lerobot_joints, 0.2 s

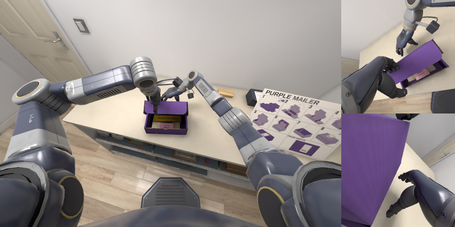R joints 5 63 -50 34 84 -74 -77, 604 -2 75, 0 9 -100, 0 100 9, 96, tips 15 -12 123, 21 104 125, 4 106 125, -12 107 122, -28 104 102. L joints 28 88 -80 104 67 -95 73, 452 67 228, -23 2 -97, -97 -1 23, 64, tips 15 -7 125, 21 -85 126, 4 -87 126, -12 -87 122, -27 -89 109. Torso joints 599. Base. Head 0 54. Camera 107 0 651, 59 0 -81, 0 -100 0
{"right_j1.pos": 5.3, "right_j2.pos": 63.2, "right_j3.pos": -49.9, "right_j4.pos": 34.4, "right_j5.pos": 83.8, "right_j6.pos": -74.4, "right_j7.pos": -76.6, "right_grip.pos": 100, "right_thumb_x.pos": 14.9, "right_thumb_y.pos": -12.4, "right_thumb_z.pos": 122.7, "right_index_x.pos": 20.8, "right_index_y.pos": 104.4, "right_index_z.pos": 124.7, "right_middle_x.pos": 4.2, "right_middle_y.pos": 106.2, "right_middle_z.pos": 124.9, "right_ring_x.pos": -12.2, "right_ring_y.pos": 107.0, "right_ring_z.pos": 121.9, "right_little_x.pos": -27.7, "right_little_y.pos": 104.1, "right_little_z.pos": 102.4, "left_j1.pos": 28.0, "left_j2.pos": 87.8, "left_j3.pos": -80.0, "left_j4.pos": 104.4, "left_j5.pos": 66.9, "left_j6.pos": -95.2, "left_j7.pos": 72.8, "left_grip.pos": 66, "left_thumb_x.pos": 15.1, "left_thumb_y.pos": -7.5, "left_thumb_z.pos": 124.7, "left_index_x.pos": 21.0, "left_index_y.pos": -84.8, "left_index_z.pos": 125.6, "left_middle_x.pos": 3.9, "left_middle_y.pos": -87.2, "left_middle_z.pos": 125.9, "left_ring_x.pos": -12.3, "left_ring_y.pos": -87.0, "left_ring_z.pos": 121.5, "left_little_x.pos": -27.5, "left_little_y.pos": -89.1, "left_little_z.pos": 108.9, "t1.pos": 598.9, "forward.pos": 0.0, "left.pos": 0.0, "turn_left.pos": 0.0, "pan.pos": 0.0, "tilt.pos": 53.9}

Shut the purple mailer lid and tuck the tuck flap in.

{"right_j1.pos": 5.3, "right_j2.pos": 63.3, "right_j3.pos": -49.9, "right_j4.pos": 34.1, "right_j5.pos": 83.9, "right_j6.pos": -74.4, "right_j7.pos": -76.7, "right_grip.pos": 100, "right_thumb_x.pos": 14.8, "right_thumb_y.pos": -12.6, "right_thumb_z.pos": 123.6, "right_index_x.pos": 20.9, "right_index_y.pos": 106.3, "right_index_z.pos": 124.4, "right_middle_x.pos": 4.1, "right_middle_y.pos": 106.6, "right_middle_z.pos": 125.8, "right_ring_x.pos": -12.2, "right_ring_y.pos": 107.6, "right_ring_z.pos": 121.8, "right_little_x.pos": -27.7, "right_little_y.pos": 104.0, "right_little_z.pos": 102.5, "left_j1.pos": 28.1, "left_j2.pos": 87.3, "left_j3.pos": -80.2, "left_j4.pos": 103.9, "left_j5.pos": 67.3, "left_j6.pos": -94.8, "left_j7.pos": 72.0, "left_grip.pos": 71, "left_thumb_x.pos": 15.2, "left_thumb_y.pos": -7.5, "left_thumb_z.pos": 124.7, "left_index_x.pos": 21.9, "left_index_y.pos": -89.6, "left_index_z.pos": 124.6, "left_middle_x.pos": 3.7, "left_middle_y.pos": -91.4, "left_middle_z.pos": 126.8, "left_ring_x.pos": -12.2, "left_ring_y.pos": -87.1, "left_ring_z.pos": 121.8, "left_little_x.pos": -27.6, "left_little_y.pos": -89.4, "left_little_z.pos": 109.3, "t1.pos": 598.7, "forward.pos": 0.0, "left.pos": 0.3, "turn_left.pos": 0.0, "pan.pos": 0.1, "tilt.pos": 53.8}
